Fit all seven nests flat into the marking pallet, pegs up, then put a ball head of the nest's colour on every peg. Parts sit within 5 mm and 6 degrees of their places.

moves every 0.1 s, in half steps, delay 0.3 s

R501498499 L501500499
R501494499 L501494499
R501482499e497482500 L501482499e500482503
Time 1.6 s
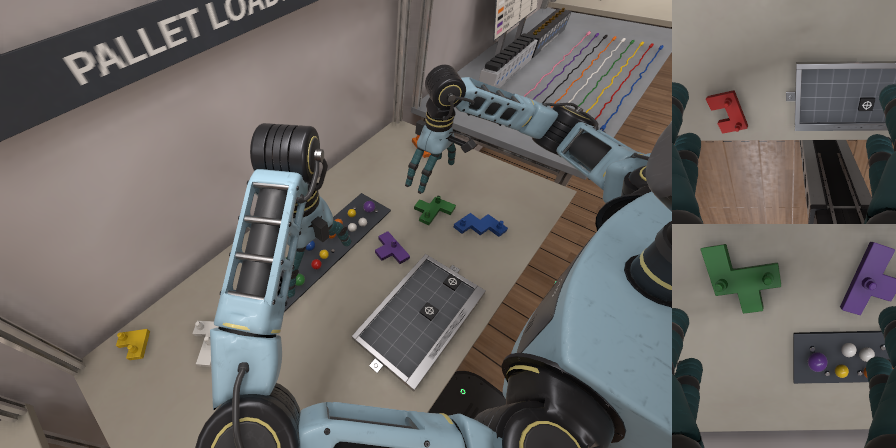C549 R543643418500600500431500428111t519434631i519566631m481566631r481434631e613618417 L475614337500600500569500572112t519566631i519434631m481434631r481566631e468593268

R501464499e497464500 L503462497e500464503
R503444497e497448500 L503444497e500448503
R503432497e494440500 L503432497e501440504
R503432497e494442500 L501434499e501440504
R501442499e496446499 L501442499e500446503
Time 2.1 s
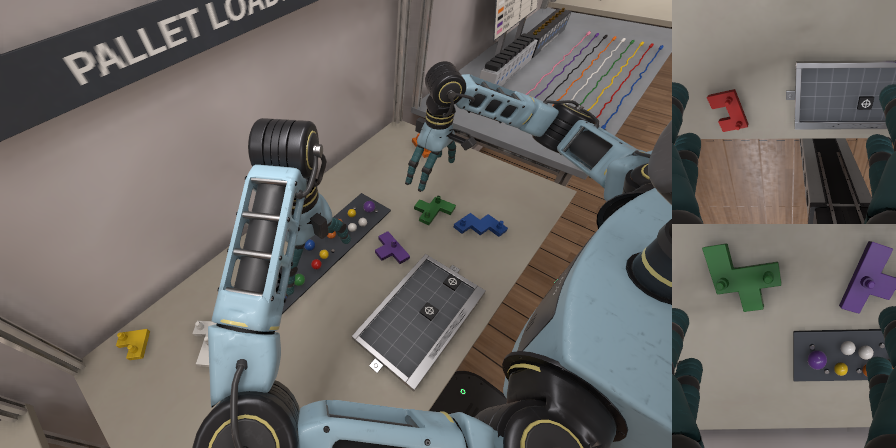C549 R543639418500600500431500428111t519434631i519566631m481566631r481434631e613614417 L475611337500600500569500572112t519566631i519434631m481434631r481566631e468588268

R501444499e497444500 L501444499e500446503
R501446499e497446500 L501446499e500448503
R501456499e500450500 L503456497e500452500
R501472499e501466499 L503472497e499466499
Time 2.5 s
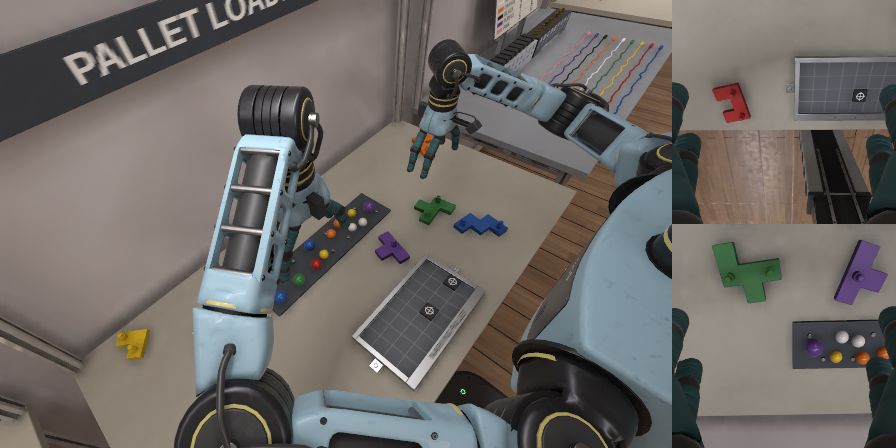C549 R543629418500600500431500428111t519434631i519566631m481566631r481434631e612604417 L475600337500600500569500572112t519566631i519434631m481434631r481566631e468579269

hold
hold
R501498499
hold
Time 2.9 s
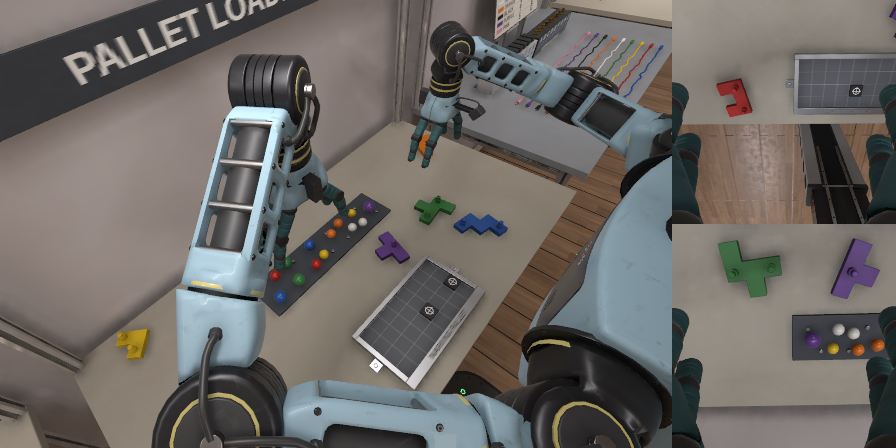C549 R543622418500600500431500428111t519434631i519566631m481566631r481434631e613598417 L475594337500600500569500572112t519566631i519434631m481434631r481566631e468572268

hold
hold
R516516496500494500500t500512500i500488500m500488500r500512500e518498501
R530540493500486500500e542494503
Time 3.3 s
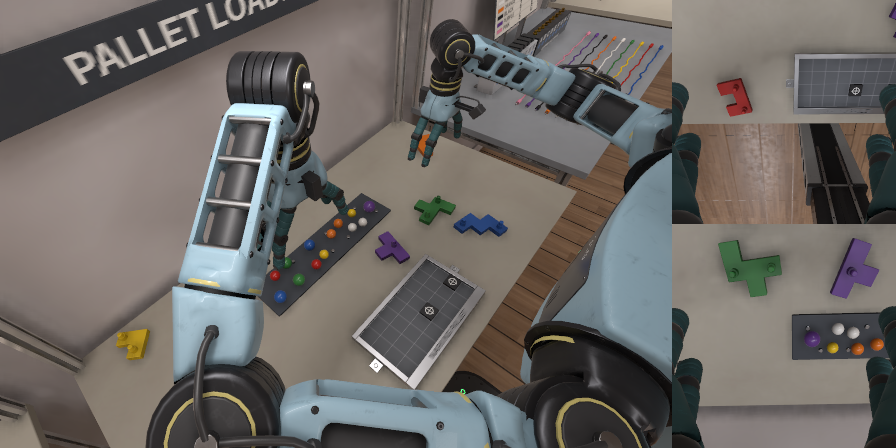C549 R543622418500600500431500428111t519434631i519566631m481566631r481434631e613598417 L475594337500600500569500572112t519566631i519434631m481434631r481566631e468572268

R551576492500476500500t500511500i500489500m500489500r500511500e575490502
R568604489500468500500t500510499i500490499m500490499r500510499e595498496
R582624486500462500500t500511500i500490500m500490500r500510500
R589634485500458500500t500511500i500489500m500489500r500511500
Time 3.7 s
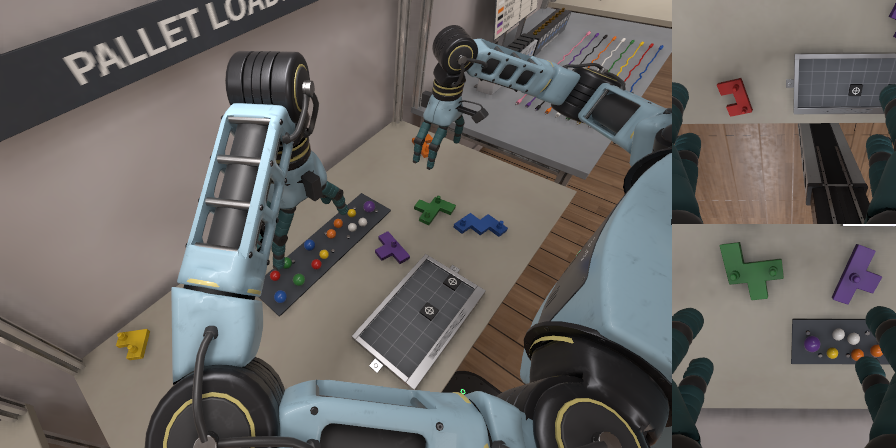C549 R546628418500600500435500424093t519446631i519555632m481555632r481445632e619597417 L475594336500600500569500572112t519566631i519434631m481434631r481566631e468572268

R592636485499456501500t500503500i500496500m500496500r500504500
R592636485499456499500t500512499i500481499m500481499r500519499
R591634483499456499500t500503500i500496500m500496500r500504500
R584626485500460500500t500504500i500496500m500496500r500504500
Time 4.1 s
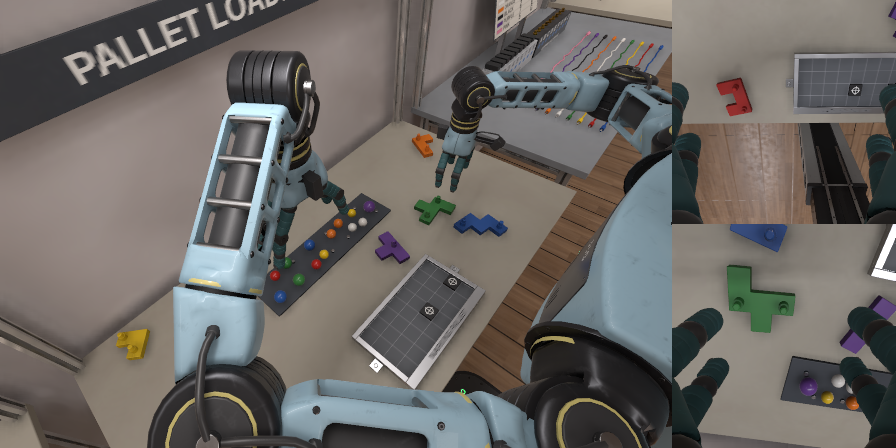C549 R560649416500600501454500411071t519457631i519545631m481545631r481455631e636598414 L476594337500600500569500572112t519566631i519434631m481434631r481566631e468572268

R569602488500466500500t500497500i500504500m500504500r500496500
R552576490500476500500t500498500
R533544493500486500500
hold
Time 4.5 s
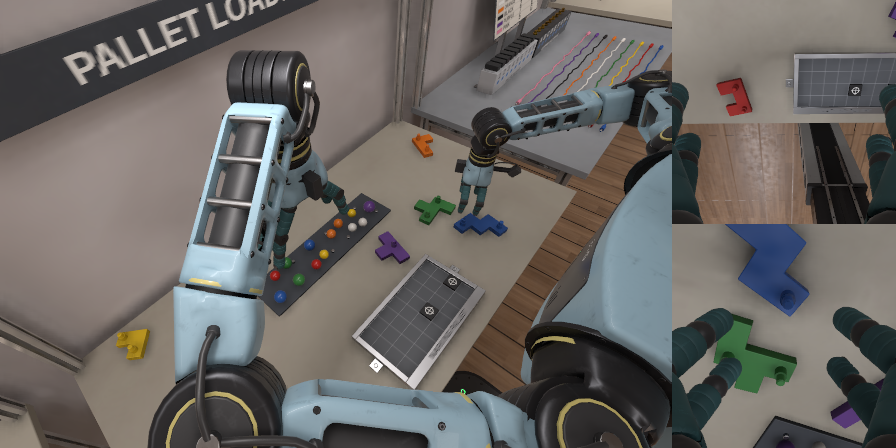C549 R573670413500600500476500403061t519461631i519538631m481539631r481461631e648598410 L475594337500600500569500572112t519566631i519434631m481434631r481566631e468572268

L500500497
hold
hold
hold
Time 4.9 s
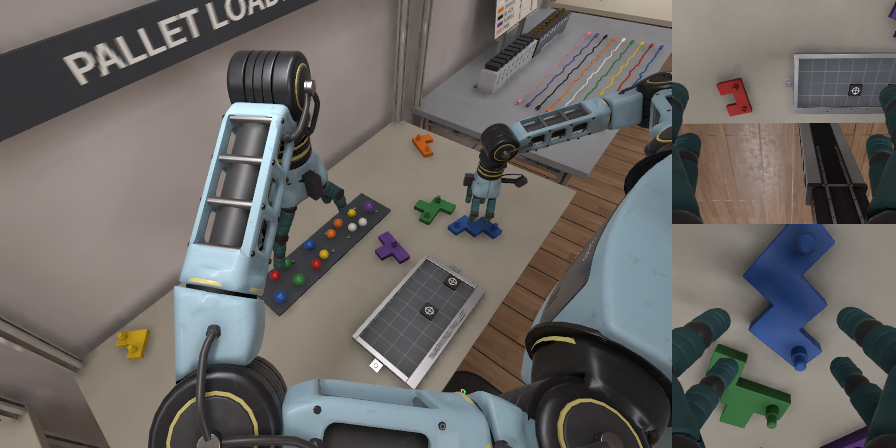C549 R577676413500600500482500402064t519460631i519540631m481540631r481460631e650598409 L475594337500600500569500572112t519566631i519434631m481434631r481566631e468572268

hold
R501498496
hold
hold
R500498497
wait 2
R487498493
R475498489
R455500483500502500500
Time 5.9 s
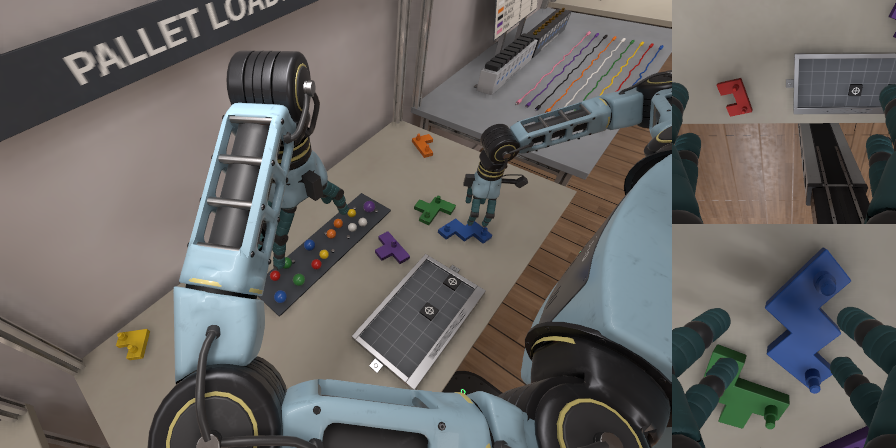C549 R577676413500600500482500402064t519460631i519540631m481540631r481460631e650598409 L475594337500600500569500572112t519566631i519434631m481434631r481566631e468572268

R444500477500504500500
R445500479
R453500481501504501500
R473498487
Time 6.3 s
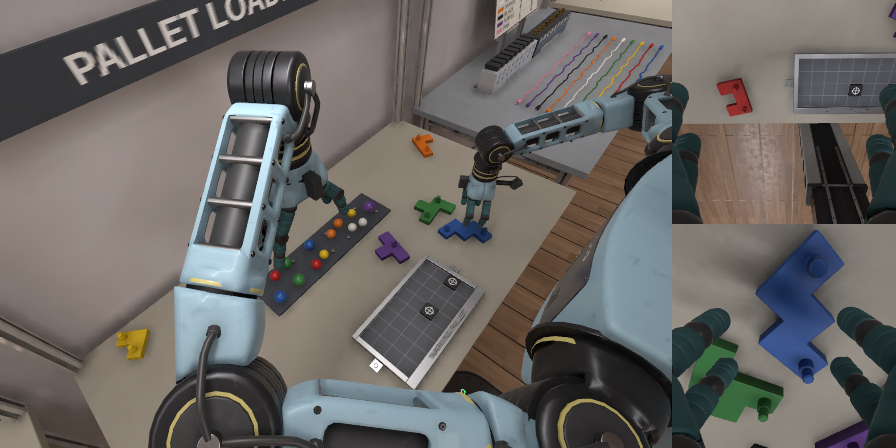C549 R571676410500600500481500402064t519460631i519540631m481540631r481460631e645602410 L475594337500600500569500572112t519566631i519434631m481434631r481566631e468572268

hold
hold
R500500497
hold
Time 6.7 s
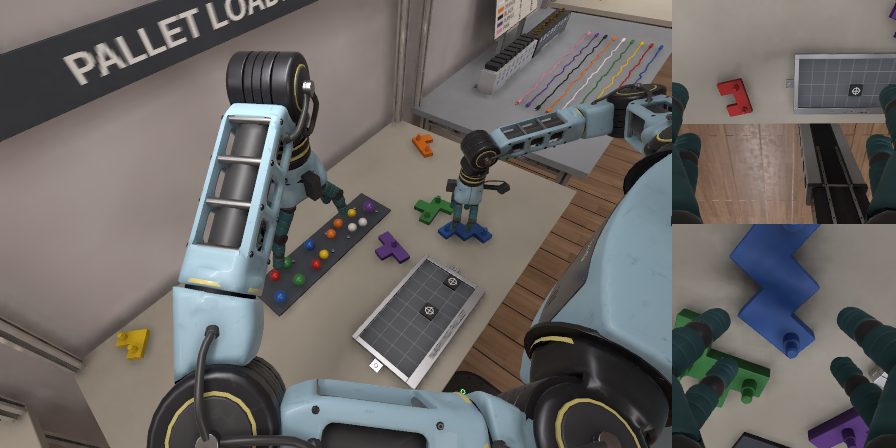C549 R565676408500600500479500402064t519460631i519540631m481540631r481460631e640605411 L475594337500600500569500572112t519566631i519434631m481434631r481566631e468572268

hold
R500518500
R500536500
R501556499
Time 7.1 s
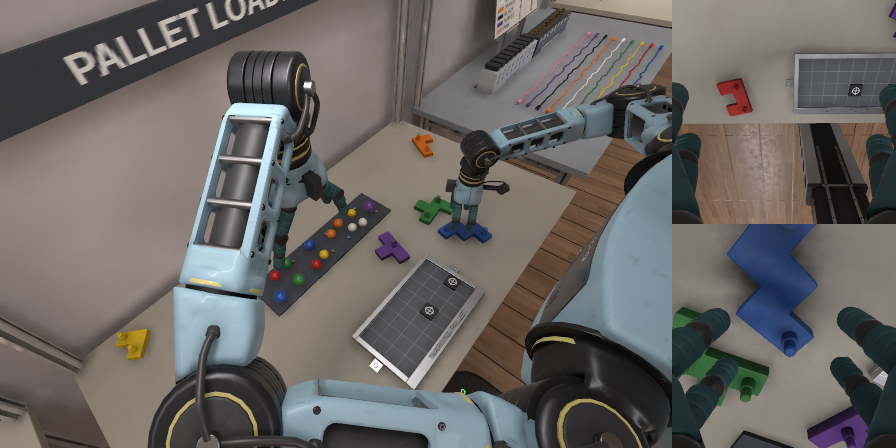C549 R565676408500600500479500402064t519460631i519540631m481540631r481460631e640605411 L475594337500600500569500572112t519566631i519434631m481434631r481566631e468572268

R501562499
R501556499
R501544499
R501526499
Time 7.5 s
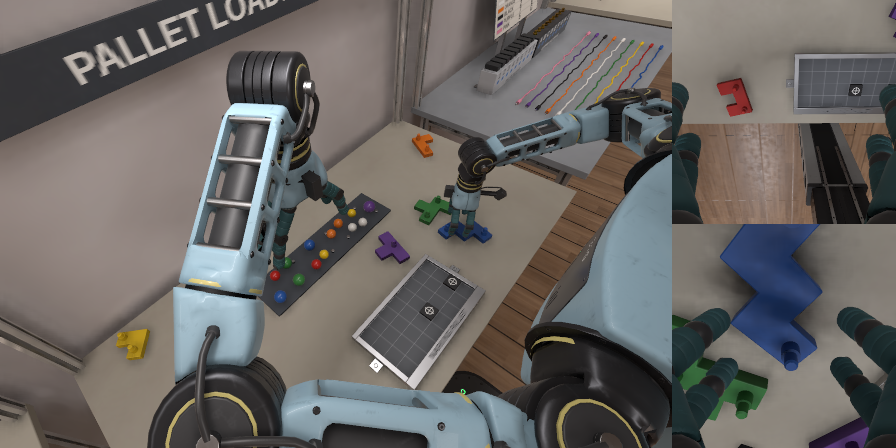C549 R565683409500600500479500402064t519460631i519540631m481540631r481460631e639608411 L475594337500600500569500572112t519566631i519434631m481434631r481566631e468572268

hold
hold
R501500499t500505500i500495500m500495500r500505500
hold
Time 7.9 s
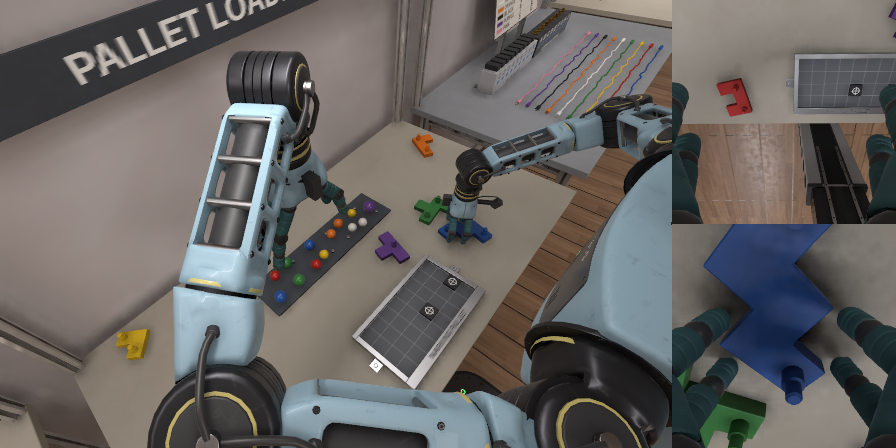C549 R565689409500600500479500402064t519460631i519540631m481540631r481460631e638610410 L475594337500600500569500572112t519566631i519434631m481434631r481566631e468572268

Rt500505500
Rt500505500i500495500m500495500r500505500
Rt500505500i500495500m500495500r500505500
Rt500505500i500495500m500495500r500505500
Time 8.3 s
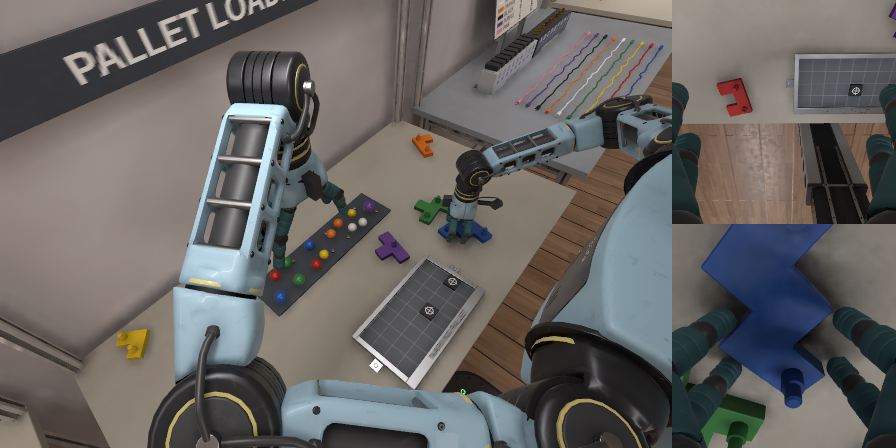C549 R565689409500600500479500402055t519464631i519536631m481536631r481464631e638610410 L475594337500600500569500572112t519566631i519434631m481434631r481566631e468572268

Rt500501500i500499500m500499500r500501500
Rt500511497i500483496m500483496r500517496
Rt500521494i500467489m500467489r500532489
Rt500529490i500457482m500457482r500542482
Rt500527491
hold
Rm500460483
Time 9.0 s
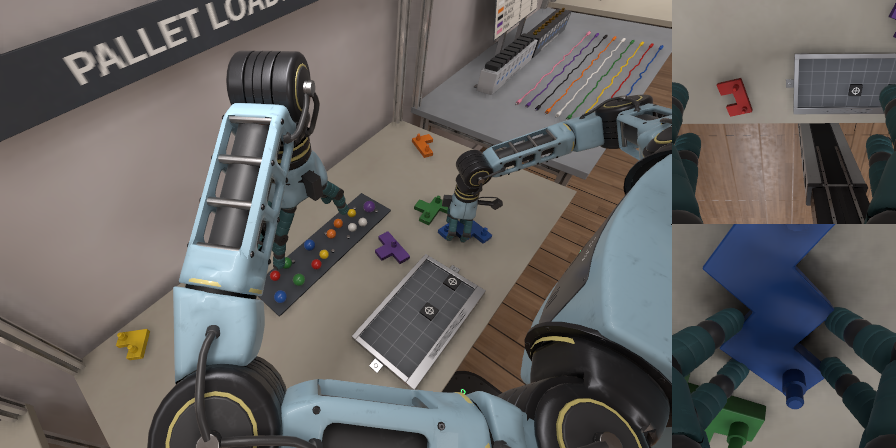C549 R565690409500600500479500402046t519469630i519532631m481532631r481469631e638610410 L475594337500600500569500572112t519566631i519434631m481434631r481566631e468572268

R501486499
R501462499
R497434494500496500500
R492408483500490500500
R475408457499472499500
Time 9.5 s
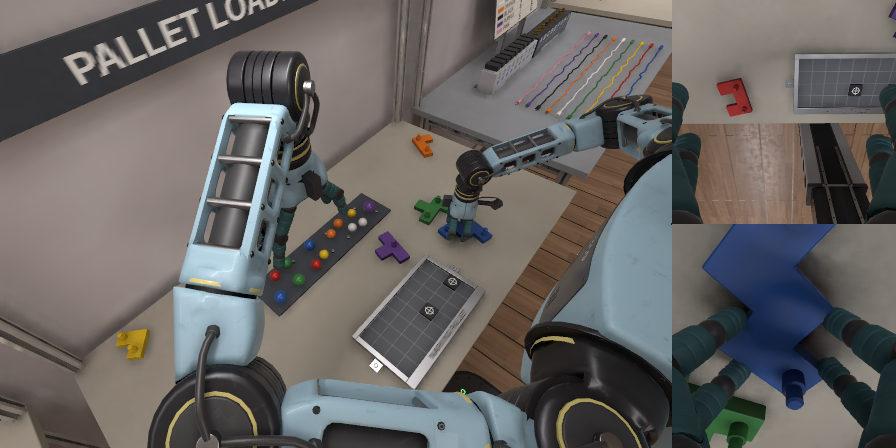C549 R565689409500600500479500402044t520470630i519531631m481531631r481469631e638610410 L475594337500600500569500572112t519566631i519434631m481434631r481566631e468572268

R452428421499446499500
R431456388500424497500
R419478367501410499500
R412490357500404500500
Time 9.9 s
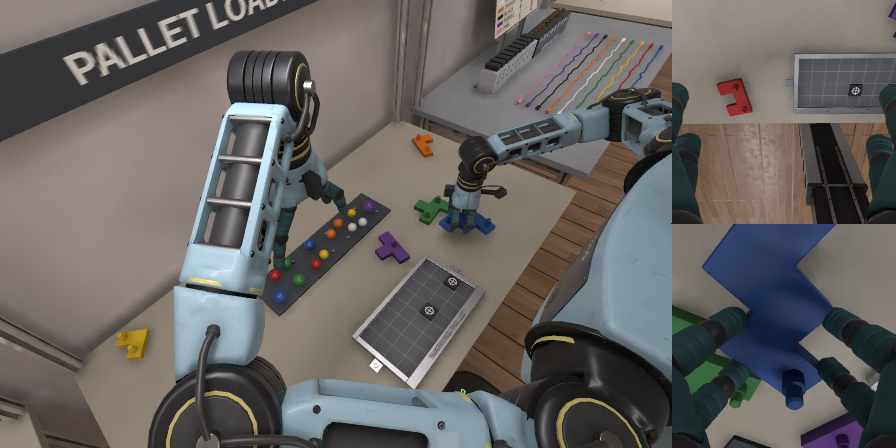C549 R562675405499600500488500401044t520470630i519531631m481531631r481469631e637607412 L476594337500600500569500572112t519566631i519434631m481434631r481566631e468572268

R409494354500400500500e357540484
R410496353497400500500
R412498354500400500500
R412498354500400500500
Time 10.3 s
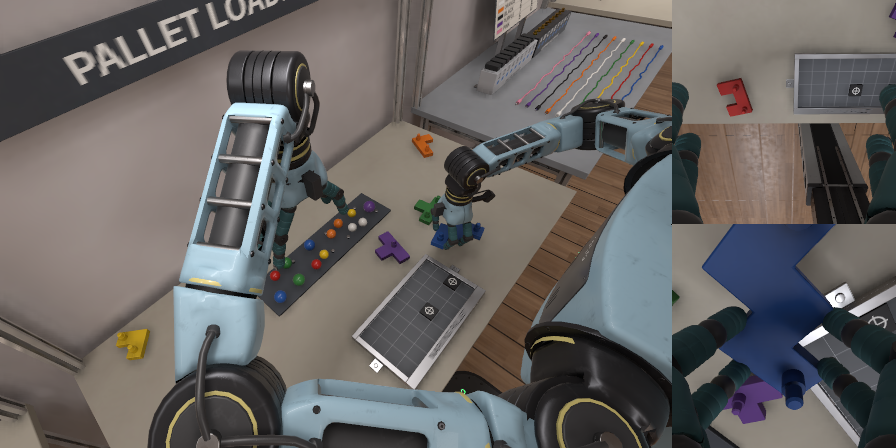C549 R549672384500600500537500407044t520471630i519531631m481530631r481469631e617615411 L475594337500600500569500572112t519566631i519434631m481434631r481566631e468572268

R410498355499400501500
R412498357499402501500
R414500360499404501500
R427510378499416501500
